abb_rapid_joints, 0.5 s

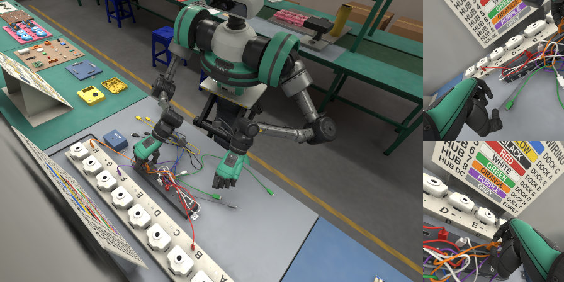R joints 41 8 -47 95 -10 -92 61, 562 -32 74, 17 -4 -98, 93 -31 17, 0, tips 15 35 106, 19 54 111, 6 45 62, -10 43 56, -22 42 50. L joints 19 53 -20 129 32 -83 44, 456 238 98, 0 1 -100, -100 -6 0, 14, tips 17 -26 107, 17 -67 108, 6 -43 75, -10 -40 67, -21 -39 59. Torso joints 273. Base. Camera 860 415 796, -58 -34 -74, -56 83 6
T_ROB_R: MoveAbsJ [40.6,8.5,-46.8,95.4,-10.5,-91.6,61.5], vmax, fine, tool0;
T_ROB_R: g_MoveTo 0.0;
T_ROB_R: Set_thumb [15.4,35.2,106.4];
T_ROB_R: Set_index [18.6,53.5,110.8];
T_ROB_R: Set_middle [6.3,44.9,62.1];
T_ROB_R: Set_ring [-10.0,43.0,56.0];
T_ROB_R: Set_little [-21.9,41.6,50.5];
T_ROB_L: MoveAbsJ [18.7,52.9,-20.2,128.8,31.7,-83.1,44.5], vmax, fine, tool0;
T_ROB_L: g_MoveTo 13.9;
T_ROB_L: Set_thumb [17.2,-26.5,106.7];
T_ROB_L: Set_index [17.4,-67.5,108.2];
T_ROB_L: Set_middle [6.4,-43.4,74.6];
T_ROB_L: Set_ring [-9.8,-40.3,66.5];
T_ROB_L: Set_little [-21.1,-39.3,59.3];
Set_torso [273.4];
Set_base [0.0,0.0,0.0];

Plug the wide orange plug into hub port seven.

T_ROB_R: MoveAbsJ [41.4,6.6,-48.7,92.2,-11.2,-90.8,63.2], vmax, fine, tool0;
T_ROB_R: g_MoveTo 0.6;
T_ROB_R: Set_thumb [20.1,56.2,92.1];
T_ROB_R: Set_index [24.5,29.5,89.8];
T_ROB_R: Set_middle [6.3,44.8,62.4];
T_ROB_R: Set_ring [-10.1,42.8,55.9];
T_ROB_R: Set_little [-21.1,40.8,51.2];
T_ROB_L: MoveAbsJ [18.6,52.8,-20.3,128.8,31.5,-83.1,44.5], vmax, fine, tool0;
T_ROB_L: g_MoveTo 14.0;
T_ROB_L: Set_thumb [17.2,-26.7,107.2];
T_ROB_L: Set_index [17.3,-67.2,108.3];
T_ROB_L: Set_middle [6.4,-43.4,75.0];
T_ROB_L: Set_ring [-10.2,-40.4,66.9];
T_ROB_L: Set_little [-20.8,-39.3,59.3];
Set_base [0.1,-0.1,0.0];
